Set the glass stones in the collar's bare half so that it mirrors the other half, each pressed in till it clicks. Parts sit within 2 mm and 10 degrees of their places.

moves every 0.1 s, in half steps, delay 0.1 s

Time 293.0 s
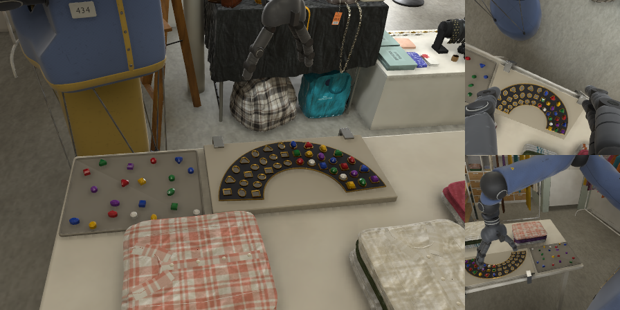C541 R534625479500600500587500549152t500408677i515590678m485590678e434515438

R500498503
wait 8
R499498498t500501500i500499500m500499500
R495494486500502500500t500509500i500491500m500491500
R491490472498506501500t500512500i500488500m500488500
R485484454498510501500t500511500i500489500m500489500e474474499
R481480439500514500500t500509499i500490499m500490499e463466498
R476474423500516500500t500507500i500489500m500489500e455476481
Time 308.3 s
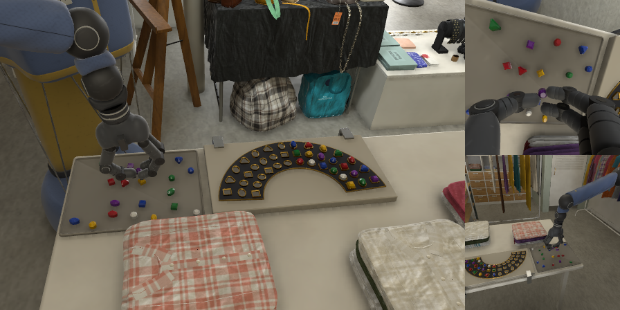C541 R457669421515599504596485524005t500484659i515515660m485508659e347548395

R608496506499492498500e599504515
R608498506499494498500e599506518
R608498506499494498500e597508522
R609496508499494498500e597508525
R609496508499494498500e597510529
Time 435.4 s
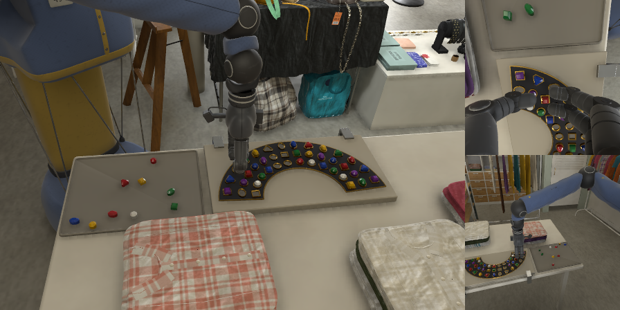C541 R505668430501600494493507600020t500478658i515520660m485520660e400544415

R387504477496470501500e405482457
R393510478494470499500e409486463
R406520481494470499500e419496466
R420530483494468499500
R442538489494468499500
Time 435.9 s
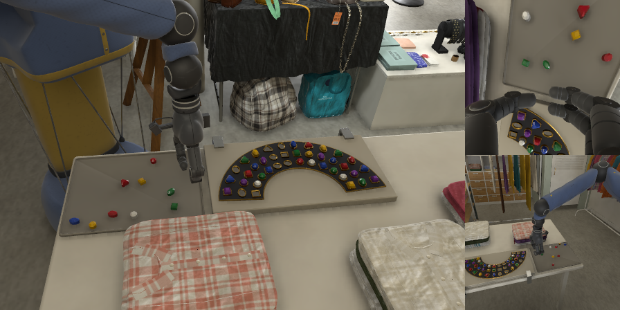C541 R477671424505599489465512593020t500478659i515520660m485521660e377540405

R461538495494472499500
R480528500497478500500
R494516502497486500500
hold
hold
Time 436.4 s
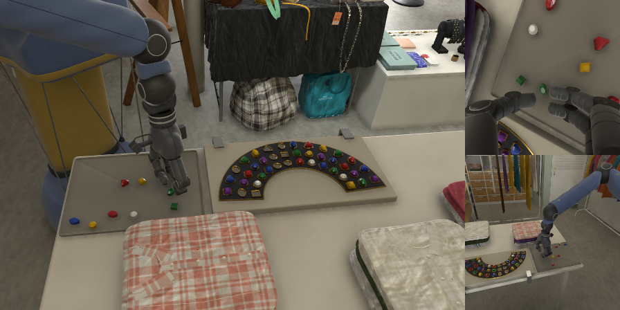C541 R470679422508599487448516584020t500478659i515520660m485521660e373543402

R500496503500500500500
hold
R501504502
R501516502
R501522502500498500500
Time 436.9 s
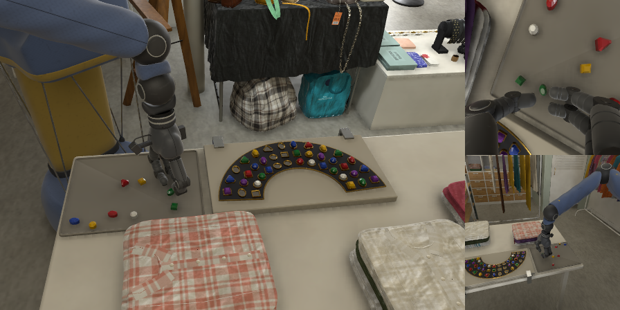C541 R470680422508599487448516584020t500478659i515520660m485521660e373544402

R501518502
R501508502500500500500
hold
hold
Rt500504500i500497500m500497500
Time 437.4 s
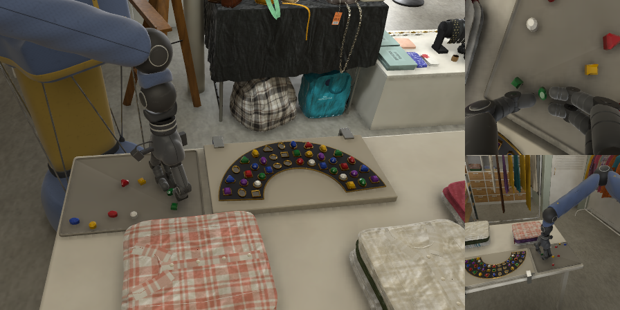C541 R471684422508599487447515583020t500478659i515520660m485521660e374546401

R500498503t500506500i500495500m500495500
hold
Rt500504500i500495500m500495500
Rt500503500i500495500m500495500
Rt500503500i500495500
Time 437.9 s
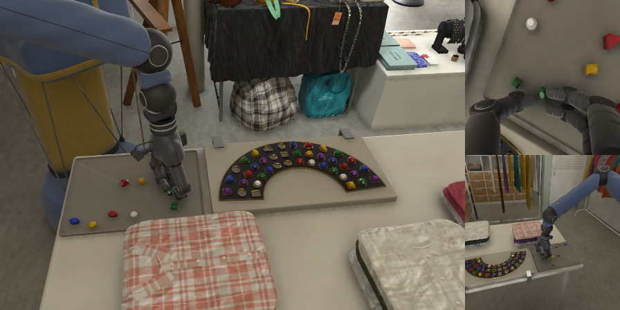C541 R471684422508599487447515583008t500484659i515514660m485514660e374546401

Rt500499500i500501500m500495500
Ri500500499m500495500
hold
Rt500501499i500499499m500501500
Rt500504498i500497499m500500499
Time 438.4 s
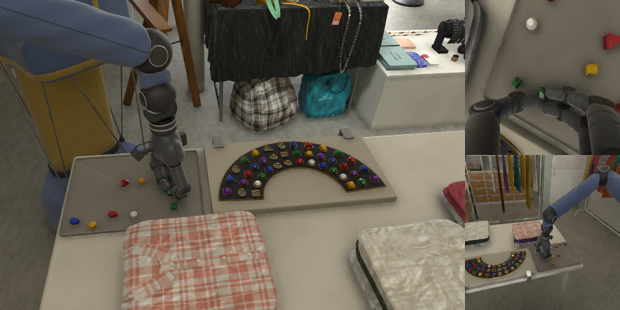C541 R471684422508599487447515583006t500483659i515514660m485509660e374546401

hold
hold
R500496503t500503499i500496499
R500494503
R500488503e500494503
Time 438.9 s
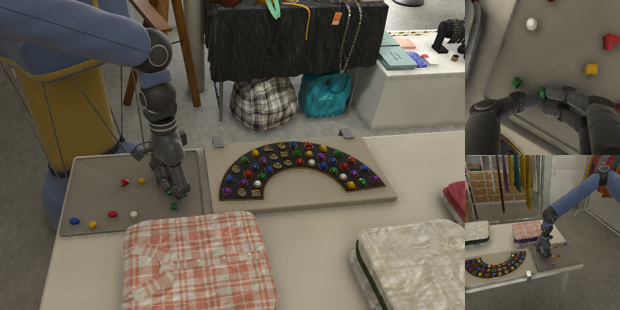C541 R471683422508599487447515583005t500485658i515514661m485509659e374546401

R501482502i500495498m500499500e498490504
R504478502500510500500e502492503
R507474502500520500500
R511472502500530500500
R514472499498536501500
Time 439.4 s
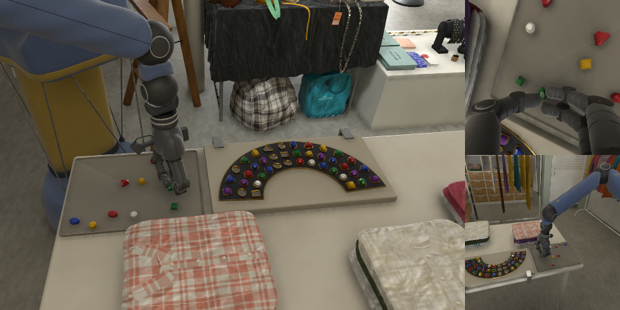C541 R472678422507599487458515590004t500485659i515514661m485508659e375543403

R519474498498538501500
R524476499498538501500
R526478498500538500500e530500513
R526480498500538500500e532500513
R526482498497540500500e531504511
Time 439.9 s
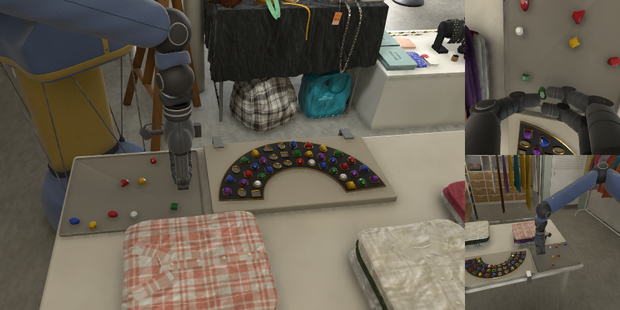C541 R478673421502599485491515598004t500485659i515514661m485508659e382542406

R527484499498540501500e537508512
R529486498500538500500e534510512
R530486497500538500500
R530490500497538500500
R530490497497538500500
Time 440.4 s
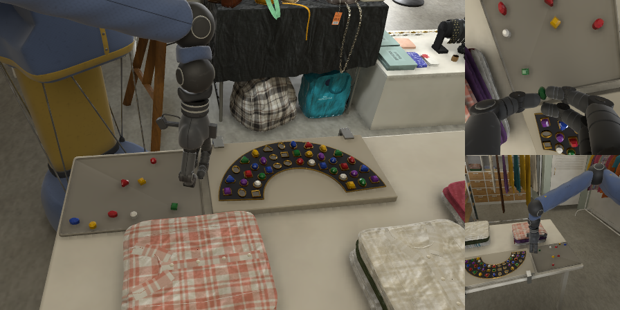C541 R485670420496599485526515595004t500485659i515514661m485508659e391544410

R532490499500538500500e541492524
R530490497500538500500e544482532
R532490499497538500500e542496526
R530494497499538498500e535518513
R529496495500538500500e536516515
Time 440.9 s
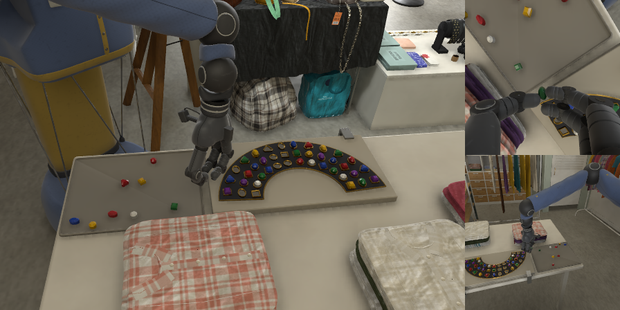C541 R493668419491599487557516580004t500485659i515514661m485508659e400543416

R529496495500538500500e541500527
R532496499499538498500e545500529
R533494497497538500500e539512521
R530498497500538500500e538526514
R530502497500538500500e537520519
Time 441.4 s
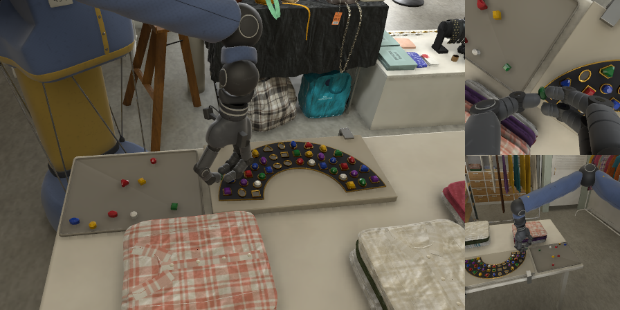C541 R501668417487599491582516556004t500485659i515514661m485508659e410544421

R530502497499538498500i500495497e541508527
R530502497499538498500e538512524
R530504497499538498500
R528508497500538500500
R524512499500538500500e534536512
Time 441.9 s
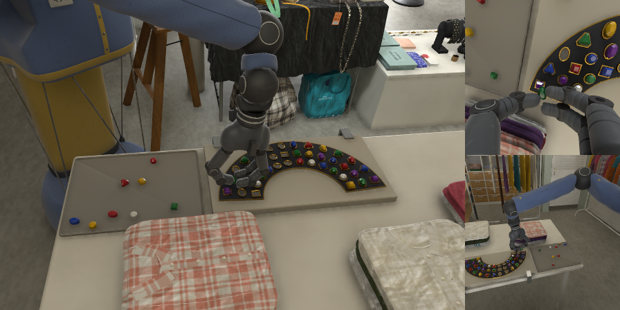C541 R509670416485599496596515524004t500485659i515514661m485508659e418548426

R522512499497538500500e532520519
R514512499497538500500e524516515
R508510501499538498500e517526502
R504508502502532499500e508530494
R502506499500522500500
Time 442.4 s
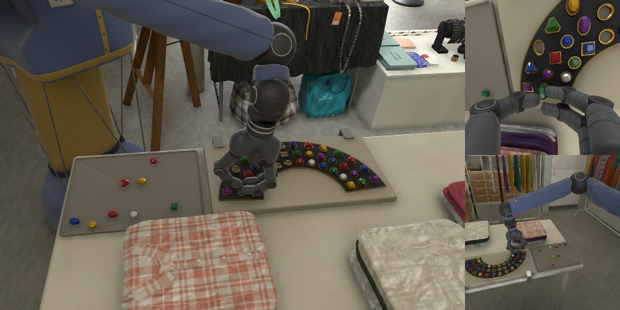C541 R513673415485599501598516491004t500485659i515514661m485508659e422553427

R501502502500512500500
R501498504
hold
hold
R498506501500504500500
R497514500500508500500
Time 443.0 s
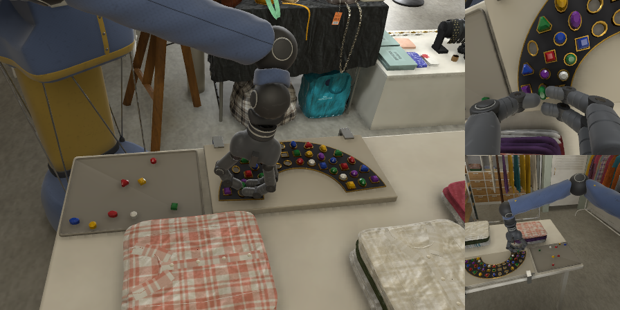C541 R513674415485599502598516486004t500485659i515514661m485508659e422554427

R497516500
R498510501
R500506503
R500504503
hold
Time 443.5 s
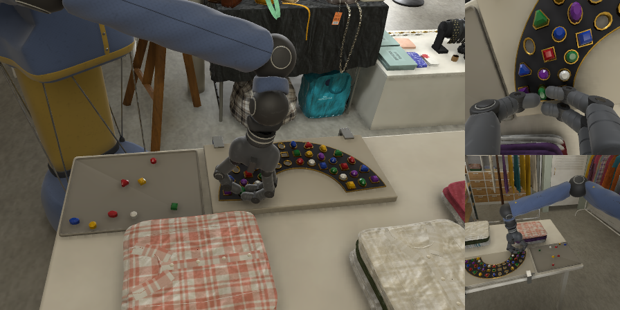C541 R512678415485599503597516483004t500485659i515514661m485508659e422557426

hold
R500496503499500498500t500502500i500496498
R498494504498500494500t500501500i500499499
R497486502495500481500t500499500i500501500m500501500
R496476501494500472500t500497499i500503500m500503500
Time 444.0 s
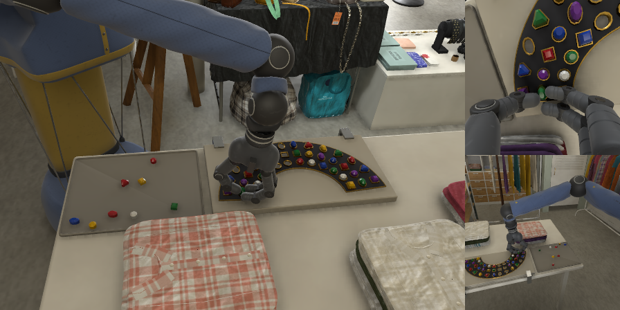C541 R513678415488599502598512483004t500485659i515514660m485508659e416555422

R497478502496500478500t500496499i500504500m500504500
R501488504t500498500i500502500m500506501
Rm500505501
Rt500501500m500504501
Rt500502500i500499500m500500501
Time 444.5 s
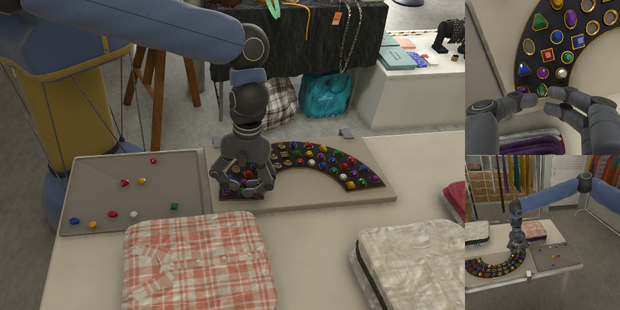C541 R513675415500600500598500482012t500482659i515517660m485514660e408554416

R498498501t500506500i500495500m500495500
R500500503m500495500
R500502503t500505500i500495500m500495500
R500502503t500504500i500495500m500495500
R501502502t500504500i500495500
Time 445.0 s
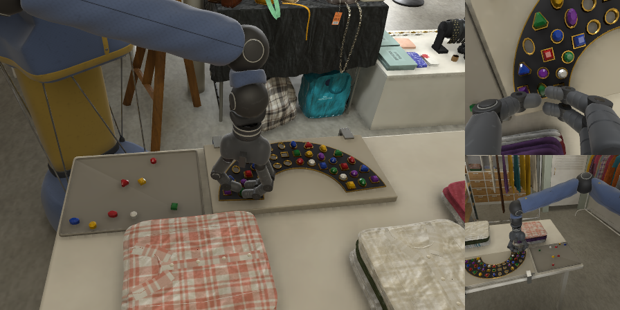C541 R513675415500600500598500482001t500488659i515512660m485510660e408554416

R501502502t500501500i500499500m500499500
R500504503t500502499i500498499m500498499
R500508503t500505496i500495497m500495497
R500516503t500508496i500493497m500492496e508514501
R498522501e508516501
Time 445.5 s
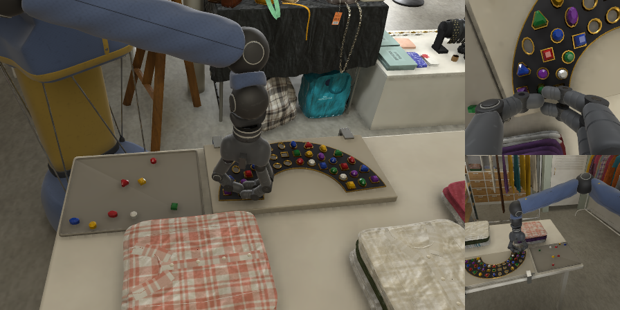C541 R513677415500600500598500482000t500493656i515506657m485506659e409555416

R498528501t500504499e507518500
R498538501
R498538501
hold
R498526501
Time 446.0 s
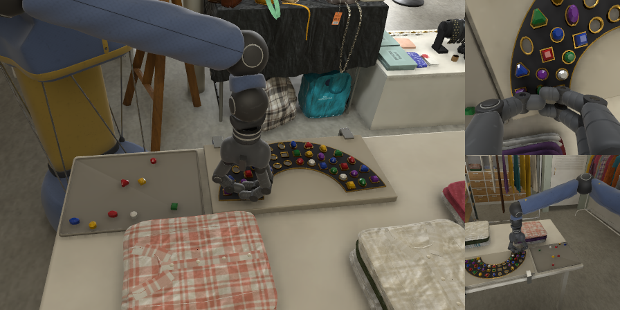C541 R513678415501600500598499482000t500493653i515504655m485504657e409556416

R497506502
R497488502
R497472502
R494462502
R491458504t500505497i500496498
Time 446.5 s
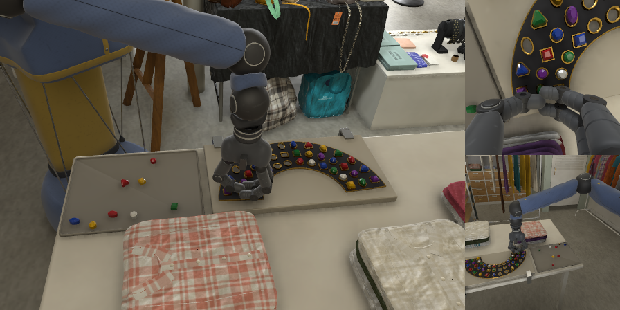C541 R513675415500600500598500482000t500494656i515505658m485504659e408553416

R490472507t500505498
Ri500496499
hold
R500498500t500504498i500497499m500496498
Rt500503499i500498499m500497499e505500504
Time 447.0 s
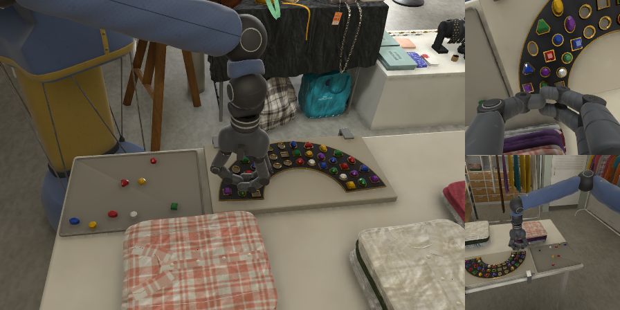C541 R511671415500600500598500483000t500494656i515504658m485504659e407551416

Rt500501500i500499500m500499499
Rt500498501i500501501m500501500
Ri500501501
R491494504500498500500t500497501i500503501m500502500
R476484508501494502500t500493501i500508501m500507500
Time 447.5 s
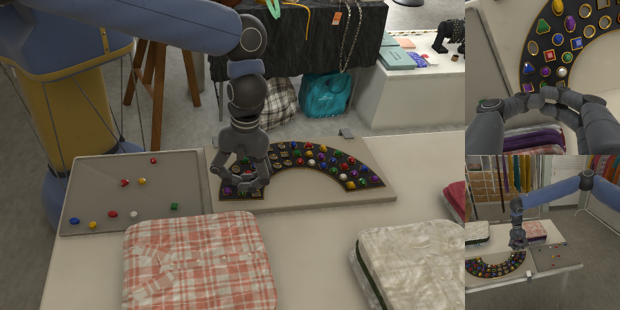C541 R511670415500600500598500483000t500492657i515505659m485506660e406550416

R454480512501488504500t500488502i500513501m500513500
R432486516501482504500t500488500i500513500m500513500
R413494521500478507500t500492500e449478479
R397496523500478507500e439476476
R389498526500478507500e433478475
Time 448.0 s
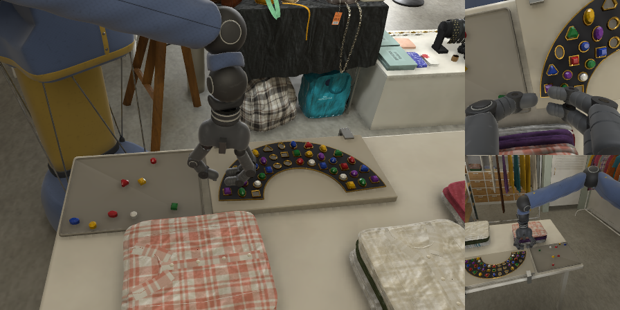C541 R495668418497600500600503497018t500479658i515520660m485519660e393544411

R387498526500480507500e431482475
R388500527502478509500e432486476
R389502526502478509500e436488478
R395514524499478508500e445496481
R404524523499480508500e455502484
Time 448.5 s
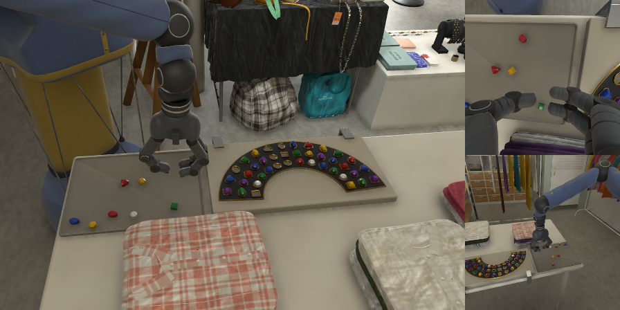C541 R466669424492600498598509516020t500478658i515521660m485520660e374539405

R425534520499478508500e473510488
R446538515499478508500e494514492
R469536509500482507500e509516496
R485526506499486506500e513514498
R495514504500492503500e510508500
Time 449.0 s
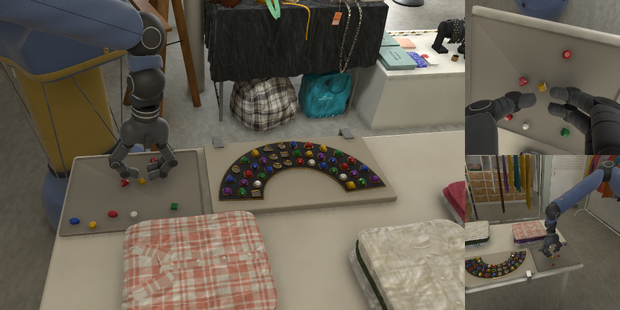C541 R450678428486599495593514534020t500478658i515521660m485520660e372541403

R498504504498496501500e508506501
hold
hold
R500500500
R502510499
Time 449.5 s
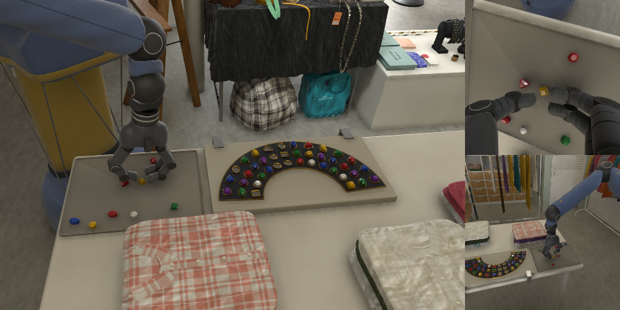C541 R450679428486599494592515536020t500478658i515521660m485520660e373541403

R503520498
R503520500
R501512502
R500504503
hold
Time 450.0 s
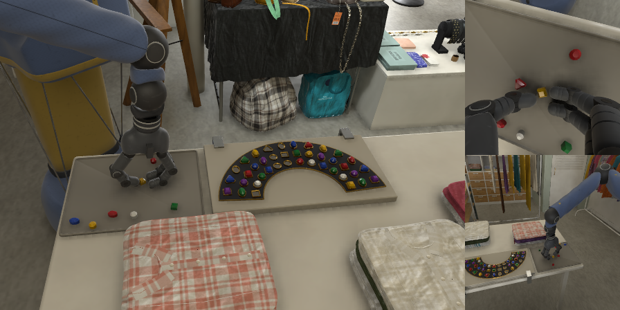C541 R450684427486599494592516536020t500478658i515521660m485520660e374544402

hold
hold
Rt500507500i500495500m500495500
hold
Ri500495500
Rt500504500i500495500m500495500
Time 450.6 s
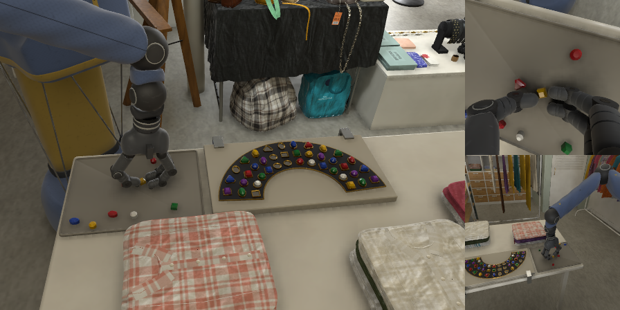C541 R450684427486599494592515536010t500484659i515517660m485517660e374544402

Ri500495500m500495500
Rt500498500i500500499
Ri500500499m500495500
Ri500501499m500495500
Rt500500499i500500501m500499500
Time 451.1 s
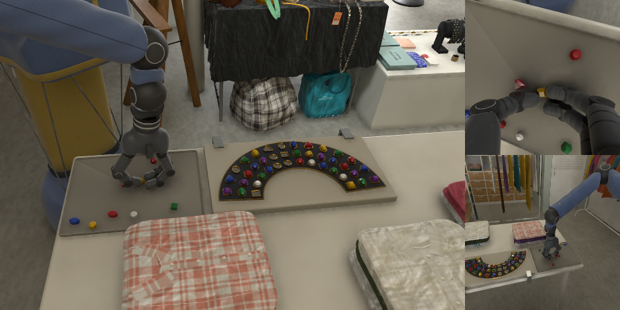C541 R450684427486599494592515536007t500483659i515515660m485510660e374544402

Rt500503499i500498500
Rt500504500i500497500m500498500
Rt500505500i500495499
Rt500501499i500498499m500499499
Rt500502498i500497498m500499499
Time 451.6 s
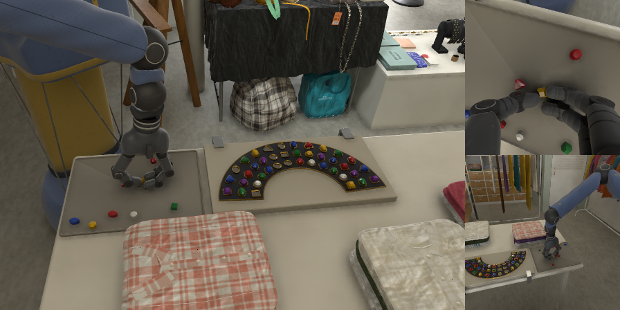C541 R450683427486599494592515536004t500485659i515515661m485507660e374544402

R500494503
R500486503t500504498i500496498m500498500
R506474501500506500500
R513460500500512500500
R530450497500516500500
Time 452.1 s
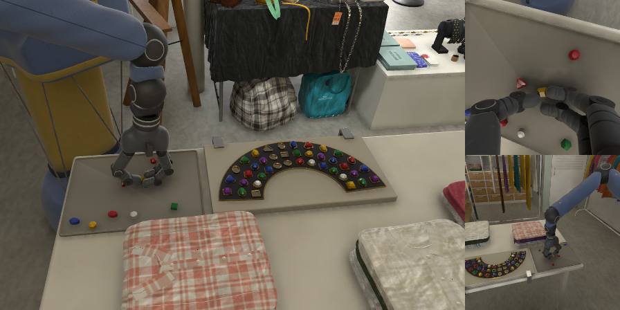C541 R451680427486599494593515534003t500485659i515516661m485506659e373542403

R554446492500518500500e530480520
R578452486501518502500e553484527
R594462484498518501500e570496530
R602474483498518501500e580508530
R607486482500518500500e585516533
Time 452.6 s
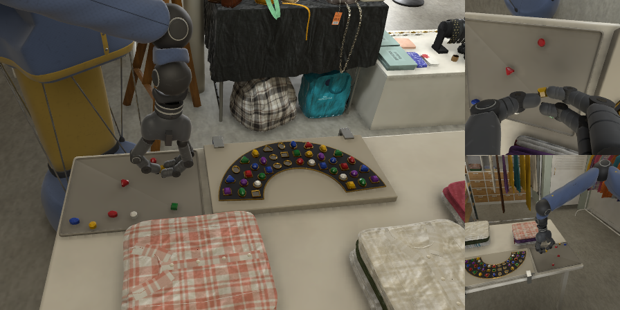C541 R469669424484599497597516518003t500485659i515516661m485506659e387539410

R610492482499518498500
R610498482499518498500
R611496481499518498500
R610498482499518498500e597534552
R605500483497518500500
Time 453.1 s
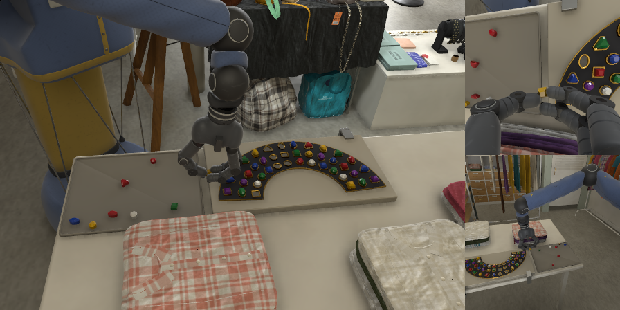C541 R498668418484599501599516502003t500485659i515516661m485506659e411546421

R596506485496518498500e596532563
R582514486496518498500e586528563
R564518489498518497500e567532549
R542522493499516498500e545542529
R519522495499512498500
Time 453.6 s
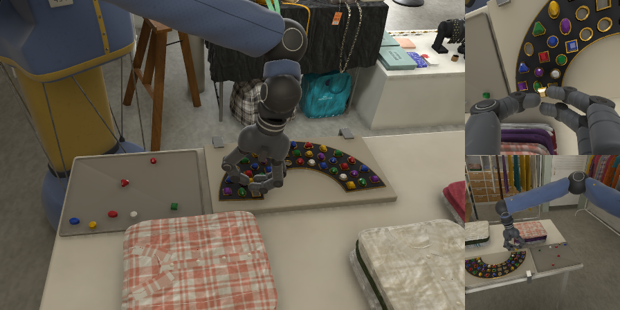C541 R519671415484599503598516486003t500485659i515516661m485506659e430553435

R506514498497508500500
R501504502
R501498504499500498500
hold
hold
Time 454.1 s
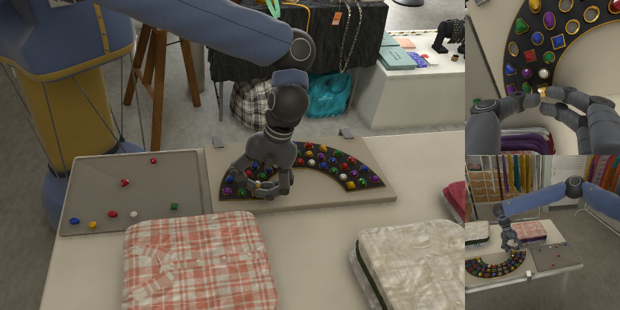C541 R521674414485599503597516481003t500485659i515516661m485506659e430555435

R498510501500494500500
R497518502500490500500
R497520502500492500500
R497510502
R500506503
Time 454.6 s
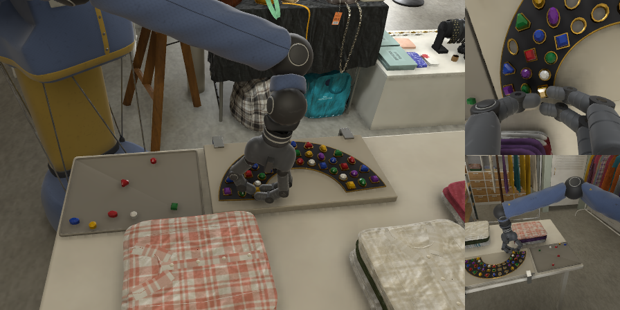C541 R521677414485599502598516486003t500485659i515516661m485506659e430557434

R500504503
hold
hold
R498500501499500498500t500502499i500498499
R498496501498500494500t500501500i500500501
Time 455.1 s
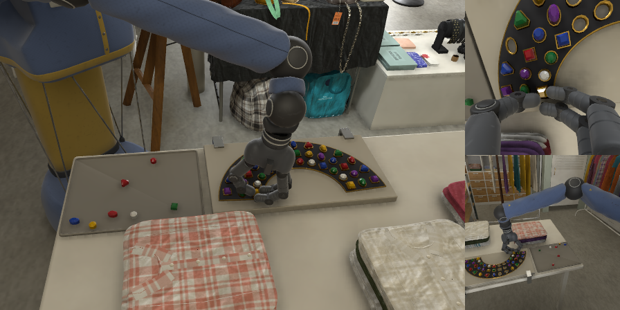C541 R521678414485599502598515486003t500485659i515515660m485506659e430557434

R497486502497500482500t500498500i500502500m500502500
R498478504497500472500t500497500i500503500m500503500
R498478504497500477500t500496500i500504500m500506500
Rt500498500i500501500m500509501
Ri500499500m500508501
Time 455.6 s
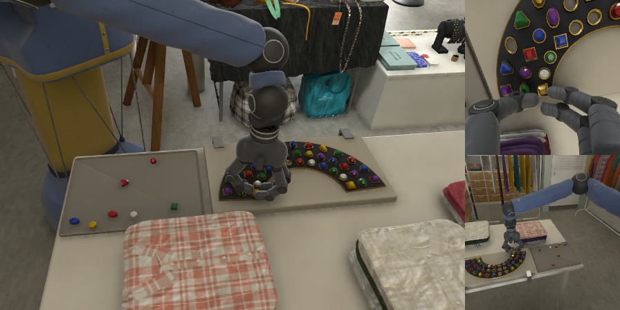C541 R521675414500600500599500486010t500482659i515518660m485509659e417553423

hold
hold
hold
R496494501
hold
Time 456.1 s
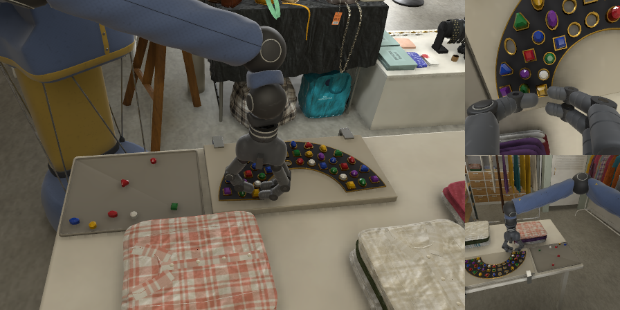C541 R521675414500600500599500486013t500482659i515517660m485516660e416553422

R498496501
hold
hold
R500498503t500506500i500495500m500495500
R501500504
R501502504t500506500i500495500m500495500
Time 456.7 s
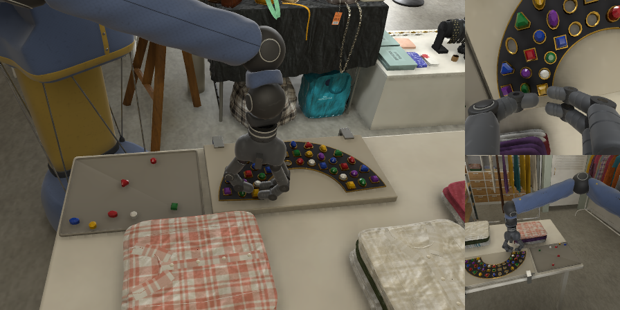C541 R521675414500600500599500486006t500486659i515514660m485513660e416553422

R502502503t500504500i500495500m500495500
R502502503t500504500i500495500m500495500
R501502504t500504500i500495500
R500506503t500501498i500498498m500499498
R498512501
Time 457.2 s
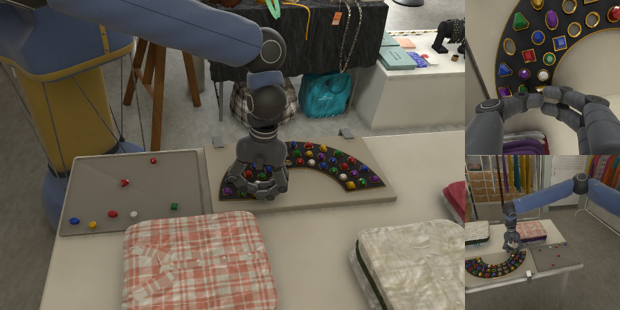C541 R521676415500600500599500486000t500491658i515509660m485507660e417554422

R498520501
R497526502i500499500
R497534502e511522502
R497538502
R497538502
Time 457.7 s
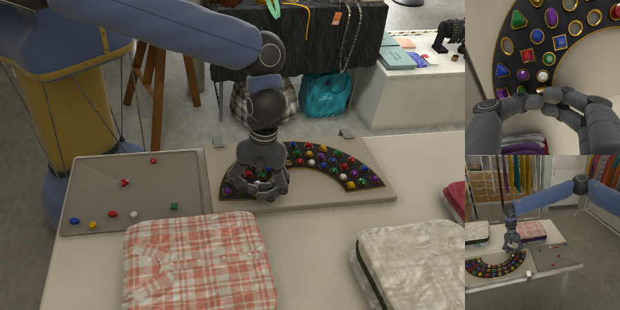C541 R522678415501600500599499485000t500491653i515510656m485508658e417555423

R497534502
R497518502
R497498502
R497482502
R496468501
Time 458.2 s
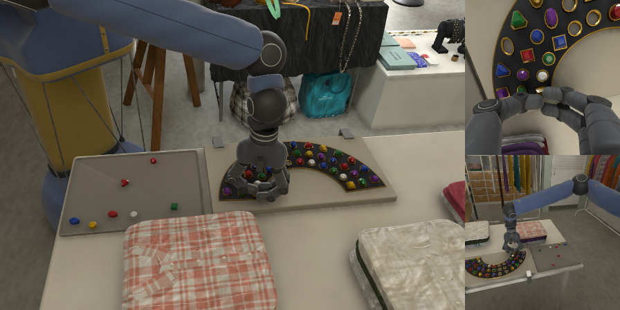C541 R522677414500600501599500486000t500490656i515509658m485508658e417554423

R491460502
R490462503t500501500i500499500m500499500
R492478503i500499500m500498500
Rt500502500i500498500
Rt500502499m500498499
